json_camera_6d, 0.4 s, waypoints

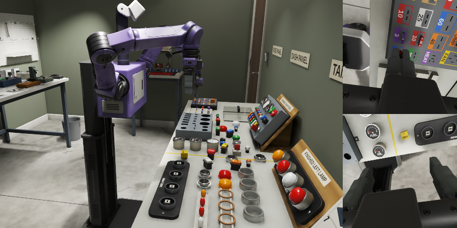R 73 -102 1093, -1 96 29, -17 28 -94, 94. L 171 -133 1948, -1 96 28, 99 6 -16, 4. Base. Camera 520, 1 -96 -29
{"right": {"position": [0.073, -0.102, 1.093], "rotation": [0.986, 0.057, -0.156, -0.166, 0.283, -0.945], "gripper": 0.094}, "left": {"position": [0.171, -0.133, 1.948], "rotation": [0.165, -0.275, 0.947, 0.986, 0.059, -0.155], "gripper": 0.004}, "base": [0.000, 0.000, 0.000]}

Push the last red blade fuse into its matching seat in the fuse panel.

{"right": {"position": [0.073, -0.102, 1.093], "rotation": [0.986, 0.058, -0.156, -0.166, 0.282, -0.945], "gripper": 0.094}, "left": {"position": [0.182, -0.124, 2.007], "rotation": [0.164, -0.284, 0.945, 0.986, 0.061, -0.153], "gripper": 0.000}, "base": [0.000, 0.000, 0.001]}
